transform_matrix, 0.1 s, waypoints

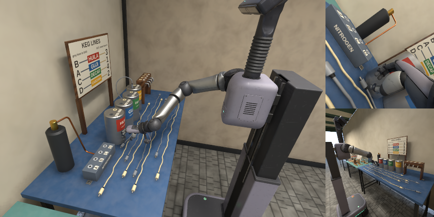R 606 -14 72, 41 -10 -91, 91 8 40, 19, tips 12 23 105, 20 55 105, 5 55 105, -8 34 56. Base. Camera 284 749 726, 14 -86 -48, -98 -19 5
matrix: -0.035 0.914 0.405 0.606 0.992 0.081 -0.096 -0.014 -0.120 0.398 -0.909 0.072; gripper: 0.019; thumb: 0.012 0.023 0.105; index: 0.020 0.055 0.105; middle: 0.005 0.055 0.105; ring: -0.008 0.034 0.056
base: 0.000 0.000 0.000

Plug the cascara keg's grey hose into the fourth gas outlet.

matrix: -0.039 0.915 0.401 0.607 0.992 0.083 -0.095 -0.015 -0.120 0.394 -0.911 0.071; index: 0.019 0.056 0.106
